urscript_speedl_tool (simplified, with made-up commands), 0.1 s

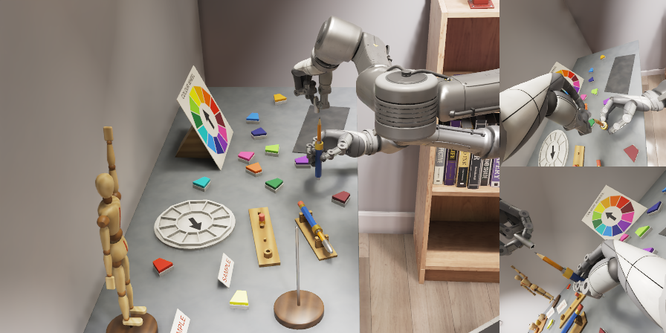R 116 922 1540, -52 -3 -85, -85 -4 53, 8, tips 16 36 135, 26 60 136, 7 61 135, -10 60 131. L 109 784 1535, 2 100 3, 53 1 -85, 1, tips 18 -38 122, 19 -61 123, 7 -48 70, -11 -46 62. Base. Camera 1025, -3 52 85, 100 5 0

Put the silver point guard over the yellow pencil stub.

right: speedl(in_tool([0.000, 0.000, 0.000, 0.00, 0.00, 0.00]), a=5)
right: rq_move(255)
right: set_thumb([0.010, 0.001, 0.000])
right: set_index([0.000, 0.000, 0.000])
right: set_middle([0.000, 0.000, 0.000])
right: set_ring([0.000, 0.000, 0.000])
left: speedl(in_tool([-0.001, 0.005, 0.000, 0.01, -0.04, 0.00]), a=5)
left: rq_move(254)
left: set_thumb([0.000, 0.000, 0.000])
left: set_index([0.000, 0.000, 0.000])
left: set_middle([0.000, 0.000, 0.000])
left: set_ring([0.000, 0.000, 0.000])
set_base([0.000, 0.000, 0.00])
